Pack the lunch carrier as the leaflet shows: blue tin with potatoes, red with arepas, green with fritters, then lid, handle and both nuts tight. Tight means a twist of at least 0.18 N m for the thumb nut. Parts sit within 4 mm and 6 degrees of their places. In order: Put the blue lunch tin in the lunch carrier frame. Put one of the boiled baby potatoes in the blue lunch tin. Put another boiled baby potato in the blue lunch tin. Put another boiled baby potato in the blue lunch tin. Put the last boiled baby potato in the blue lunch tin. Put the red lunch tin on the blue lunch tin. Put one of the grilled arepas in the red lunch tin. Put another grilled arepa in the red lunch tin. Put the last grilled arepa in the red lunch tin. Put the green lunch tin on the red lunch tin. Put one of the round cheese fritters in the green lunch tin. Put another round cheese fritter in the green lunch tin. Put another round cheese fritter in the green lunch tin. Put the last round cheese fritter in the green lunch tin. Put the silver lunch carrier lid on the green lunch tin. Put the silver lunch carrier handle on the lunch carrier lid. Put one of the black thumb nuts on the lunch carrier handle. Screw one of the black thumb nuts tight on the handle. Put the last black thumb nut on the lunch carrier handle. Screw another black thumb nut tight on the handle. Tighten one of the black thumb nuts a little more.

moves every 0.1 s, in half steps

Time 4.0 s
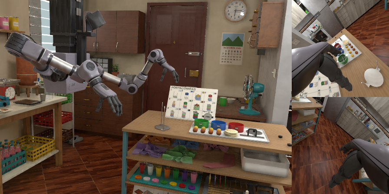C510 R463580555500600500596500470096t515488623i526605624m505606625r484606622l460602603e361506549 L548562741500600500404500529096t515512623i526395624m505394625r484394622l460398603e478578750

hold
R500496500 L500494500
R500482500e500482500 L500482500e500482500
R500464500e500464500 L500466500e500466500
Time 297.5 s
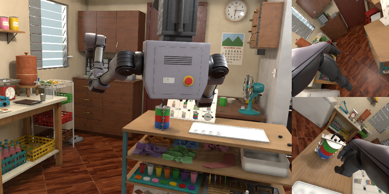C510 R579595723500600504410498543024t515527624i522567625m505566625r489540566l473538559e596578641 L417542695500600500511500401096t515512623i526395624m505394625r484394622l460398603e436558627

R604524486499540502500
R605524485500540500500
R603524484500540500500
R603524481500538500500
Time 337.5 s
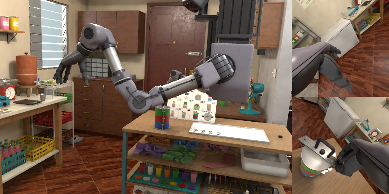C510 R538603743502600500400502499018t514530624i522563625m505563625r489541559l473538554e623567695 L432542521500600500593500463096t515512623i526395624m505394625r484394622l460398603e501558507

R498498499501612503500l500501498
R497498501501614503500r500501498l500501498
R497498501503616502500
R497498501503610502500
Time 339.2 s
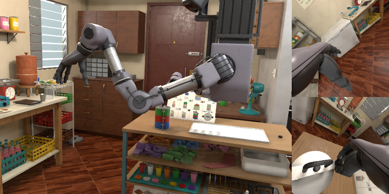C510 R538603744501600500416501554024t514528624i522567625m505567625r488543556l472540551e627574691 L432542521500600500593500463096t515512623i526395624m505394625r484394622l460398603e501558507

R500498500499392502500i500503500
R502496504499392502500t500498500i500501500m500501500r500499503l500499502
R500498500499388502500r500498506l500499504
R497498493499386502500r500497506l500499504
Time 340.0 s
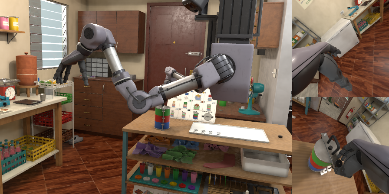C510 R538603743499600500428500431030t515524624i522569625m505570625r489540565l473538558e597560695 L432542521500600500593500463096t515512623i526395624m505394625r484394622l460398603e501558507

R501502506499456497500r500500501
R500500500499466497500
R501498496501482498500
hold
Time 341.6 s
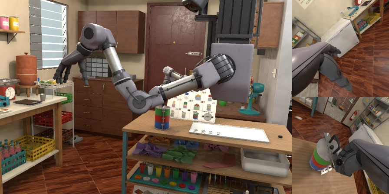C510 R538603744501600501427501432018t514530624i522563625m505564625r489540564l473538557e594559695 L432542521500600500593500463096t515512623i526395624m505394625r484394622l460398603e501558507

R499498494499564502500t504529488m500486493r500500497l500500498
R498500496501584503500i499487495m500485493r500500497l500500498
R498500499499602502500t505528489i499488496m500485494l500500498
R498498499499610502500t505526490m500486494r500500497l500500498
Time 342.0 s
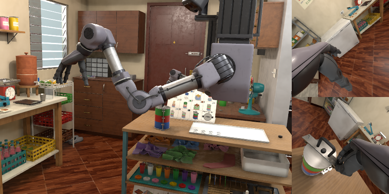C510 R538603743502600500401502489017t514531624i522563625m505564625r489540560l473538555e618567695 L432542521500600500593500463096t515512623i526395624m505394625r484394622l460398603e501558507

R497498501501610503500t504524491i499489497m500486495l500501498
R498498499502612504500t504523492m500487495r500501497l500501498
R497498501501612503500t504522492i499489497m500488495l500501498
R499500502501616503500t503521493i499490497r500501498l500501498
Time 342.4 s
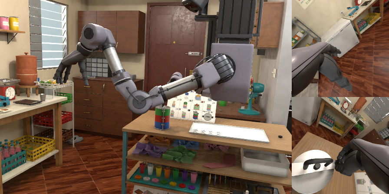C510 R538603743501600499423501563018t515531624i522563625m505564625r488541557l473539552e627574690 L432542521500600500593500463096t515512623i526395624m505394625r484394622l460398603e501558507

R499500502502608501500t503519494m500488495r500501499
R498500499503572499500t502519494i499491497m500489496r500501499l500501499
R500500500501528498500t502518494m500490496r500501499
Rt503518494
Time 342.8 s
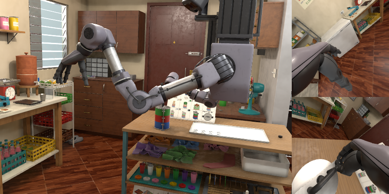C510 R538603743500600500456500590018t515531624i522564625m505564625r488542556l472540551e616584682 L432542521500600500593500463096t515512623i526395624m505394625r484394622l460398603e501558507

R500500500r500501500
Rt502514496i499493498m500492497
Rt500505499i500498499m500497499
R500500500500498500500t500499500i500501500m500501500r500499500
hold
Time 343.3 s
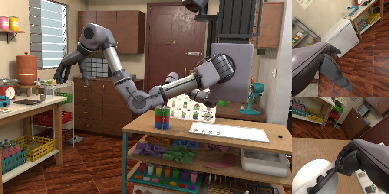C510 R538603743500600500455500589021t515529624i522565625m505566626r488543556l472540551e615584682 L432542521500600500593500463096t515512623i526395624m505394625r484394622l460398603e501558507

R500500500500490500500i500501500m500501500
R500500500500452500500t500499500i500501500m500501500
R502500501500410500500t500497500i500503500m500503500
R503498502500390500500t500495500i500504500m500504500r500499503l500499502
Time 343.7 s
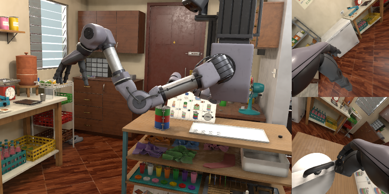C510 R538604743501600500422501563025t515527624i522567625m505568626r488542556l472540551e624578687 L432542521500600500593500463096t515512623i526395624m505394625r484394622l460398603e501558507

R502496501499388502500t500495500r500499505l500499504
R499496502499388502500t500497500r500498506l500499504
R501496503499392502500t500499500r500499506l500499505
R498498499499386502500r500499505l500499504
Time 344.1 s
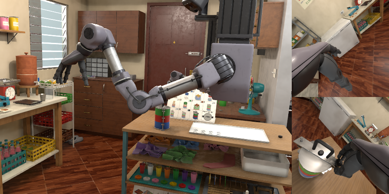C510 R538603744501600501401502488031t515523624i522570625m505570626r489540564l473539557e623567695 L432542521500600500593500463096t515512623i526395624m505394625r484394622l460398603e501558507

R497496493499388502500r500500503l500499503
R496496492498406503500l500499502
R498498499497432501500
R501502503499450497500
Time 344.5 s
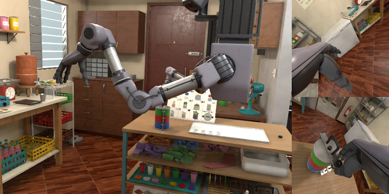C510 R538603743499600500425500434032t515523624i522570625m505570626r489540566l473537559e601562695 L432542521500600500593500463096t515512623i526395624m505394625r484394622l460398603e501558507

R501500503501454498500
R501500506501456498500
R501500503499466497500
R499498497499482497500
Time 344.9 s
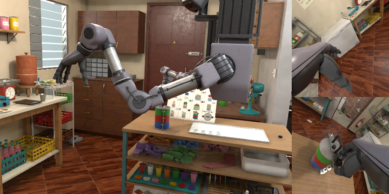C510 R538603744499600500445499417032t515523624i523570625m505570626r489540566l473537559e584550695 L432542521500600500593500463096t515512623i526395624m505394625r484394622l460398603e501558507

hold
hold
hold
hold
Rt500502500i500498500m500497499
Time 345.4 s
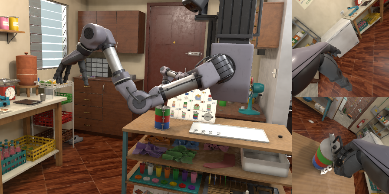C510 R539603744500600500445500416032t515523624i523570625m505570626r489540566l473537559e583549695 L432542521500600500593500463096t515512623i526395624m505394625r484394622l460398603e501558507

Rt500505500i500495500m500494499
R500500500500502500500
R500500500500504500500t500504500i500495500m500496500
Rt500504500i500499500m500496500
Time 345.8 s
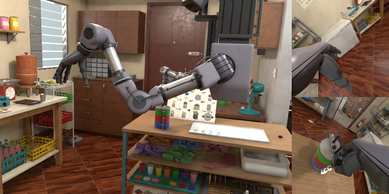C510 R538603744500600500444500417022t515528624i522565626m505565625r489540566l473537559e584550695 L432542521500600500593500463096t515512623i526395624m505394625r484394622l460398603e501558507

R500500500500508500500t500499500i500499500m500501500
R500500500500526500500t501511497i499493498m500495498r500500499l500500499
R499502497500544500500t502523492i499487496m500490496r500500497l500500497
R499500494499554502500t503530488i499484494m500486494
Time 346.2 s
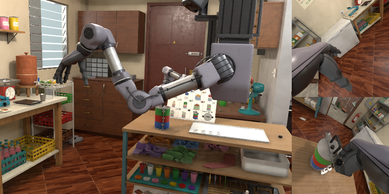C510 R538603744501600501431501428018t514530624i522564625m505563625r489540564l473537558e593559695 L432542521500600500593500463096t515512623i526395624m505394625r484394622l460398603e501558507

R499500494499562502500m500488495r500500497l500500497
R499500497499582502500t505529489i499485495m500488495r500500497l500500498
R499500497499604502500t506528490l500500498
R498500499499612502500t506526490i499486496m500489495r500500497l500500498
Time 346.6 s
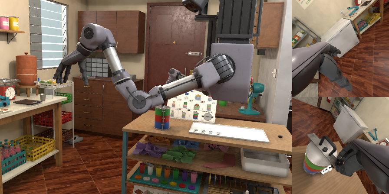C510 R538603744502600500403502477017t513531624i522563625m505563625r489540560l473537555e617567695 L432542521500600500593500463096t515512623i526395624m505394625r484394622l460398603e501558507

R498500499501610503500t506523492i499487496m500489496l500501498
R498500499501612503500t506521493i499488496m500490496r500501497l500501498
R498500499501616503500t505520493i499489496m500491496l500501498
R498500499501616503500t504518494m500492497
